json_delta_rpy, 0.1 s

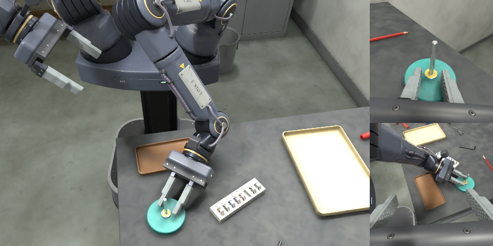R 436 -85 305, 9 76 -64, 99 -11 0, 110. L 597 87 33, 79 -46 -41, -50 -87 0, 31. Camera 974 124 730, -68 0 -74, -1 100 1

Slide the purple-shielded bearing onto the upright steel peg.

{"left": {"position": {"x": -6.2, "y": 3.4, "z": 6.3}, "rotation": {"roll": -0.2, "pitch": 0.6, "yaw": 0.5}}}
